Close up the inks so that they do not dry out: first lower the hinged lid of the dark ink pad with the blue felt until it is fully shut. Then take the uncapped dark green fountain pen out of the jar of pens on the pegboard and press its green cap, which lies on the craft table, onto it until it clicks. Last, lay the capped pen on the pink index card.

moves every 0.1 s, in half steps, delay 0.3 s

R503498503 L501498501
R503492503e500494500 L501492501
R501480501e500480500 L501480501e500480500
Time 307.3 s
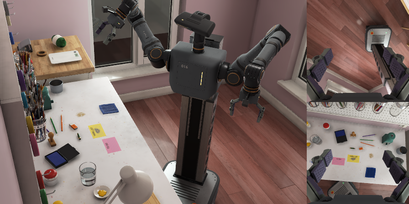C533 R441695688437573475456493589106e480695772 L610739588500600500408500539106e651671657

R500460503e500462500 L501460501e500464500
R500444503e508444500 L502444504e497450503
R502432504e516434501 L502432504e496442504
R503434503e514434500 L502434504e497442503
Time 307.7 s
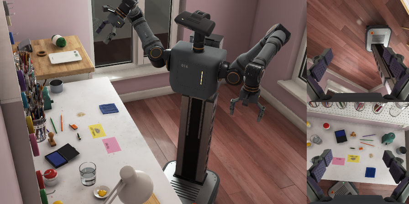C533 R441692688437573475456493589106e481692772 L610737588500600500408500539106e651669657

R503444503e500444500 L501444501e500444500
R501462501e482466499 L501464501e505456494
hold
hold
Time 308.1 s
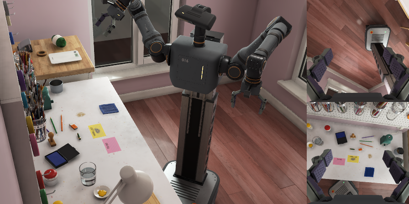C533 R441682689437573475456493589106e483682773 L610726588500600500408500539106e650659658

hold
hold
hold
R482514469491498495460
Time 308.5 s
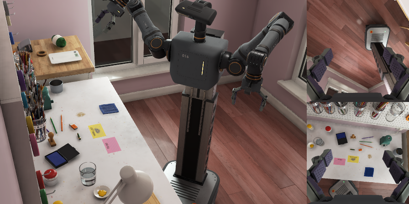C533 R441680688437573475456493589106e480680772 L610724588500600500408500539106e651656657

R460532432483496489460
R443554400474496484460
R437564389472498480500
R446570388471500478460
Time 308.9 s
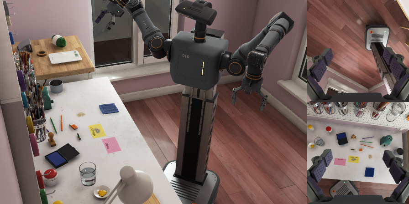C533 R439681685439574472455497589106e476681770 L610724588500600500408500539106e651656657

R454572391471502475460
R466574394468502476460
R470576392467504474462
R475572392465506473500
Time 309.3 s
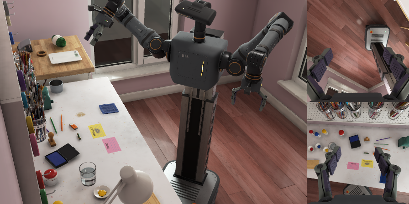C533 R429693667448576460455516588060e459691759 L609724588500600500408500539106e651656657

R478568392464508471500
R487562397462510470500
R493562400462510470500
R491570407465516470500
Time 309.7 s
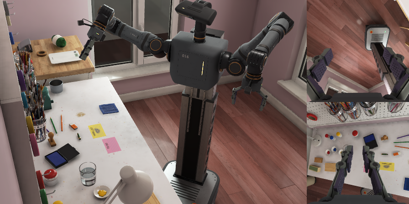C533 R423706647460574446463541583022e449703749 L609724588500600500408500539106e651656657

R487584414468522473500
R478600430475530477500
R469612443480536481500
R463624460485540486500
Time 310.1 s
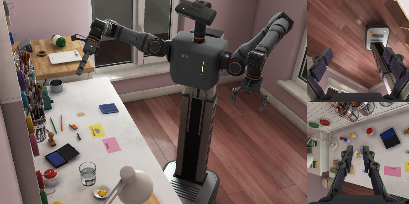C533 R421719631466569436479561577022e447703746 L610724588500600500408500539106e651656657

R462630473487542488500
R468634484488542489500
R473634494487542491500
R480636503487540493500
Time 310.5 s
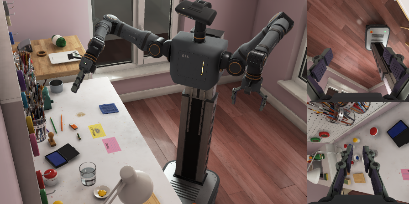C533 R415739624458567439502568573022e448695741 L610724588500600500408500539106e651656657

R486638512487538493500
R492638520486536495500
R497636527487536496500
R504634537486534498500
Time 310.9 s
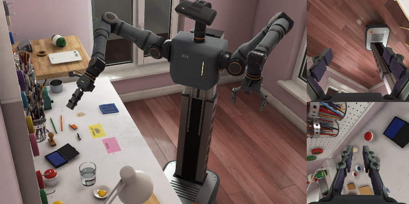C533 R411758624448565444519572567022e447690731 L610724588500600500408500539106e651656657

R510632545486534498500
R516630553484532499500
R520624560484530499500
R528620567484528499500
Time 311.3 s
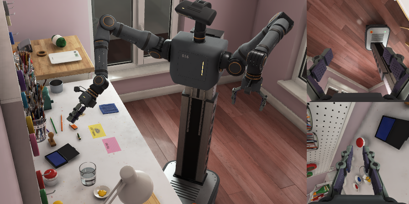C533 R410784630438561451533577554022e446690717 L610724588500600500408500539106e651656657

R532608568486524500500
R526576552489518500500
R516540529
hold
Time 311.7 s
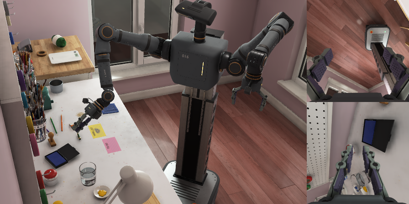C533 R414803640431557456540581542022e446696701 L610724588500600500408500539106e651656657

hold
hold
hold
hold
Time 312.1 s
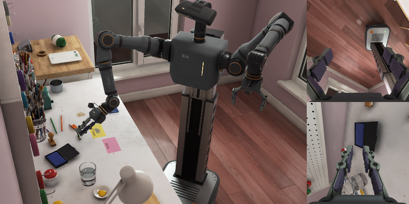C533 R416807642429556457542582539022e447699695 L610724588500600500408500539106e651656657

hold
R500496503
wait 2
R502496504
hold
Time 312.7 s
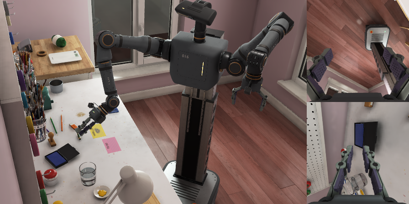C533 R416806642429556457542582539022e446699696 L610724588500600500408500539106e651656657

hold
hold
R500498503
R496496504
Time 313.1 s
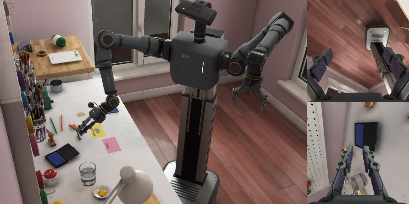C533 R416806643429556457542582539022e446699697 L610724588500600500408500539106e651656657

R490492507
R482488510500502503500
R474484516
R468480522500504506500
R463478528
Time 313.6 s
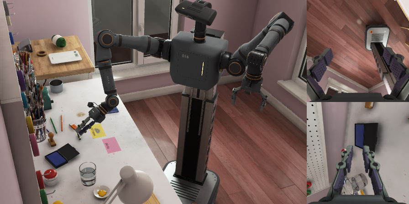C533 R414805644429556457541582539022e445699700 L610724588500600500408500539106e651656657

R460478531499504507500
R459480535497504506500
R460484539499504507500
R463488539497504506500
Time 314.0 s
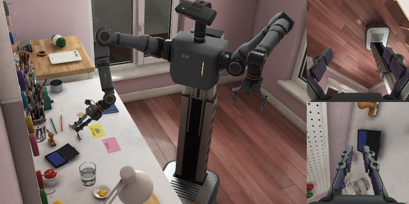C533 R408803647427555459540583539022e442702712 L610724588500600500408500539106e651656657

R469494539497504506500
R477500536499504504500e518594613
R487506532499504504500e527606605
R498512523e538618594
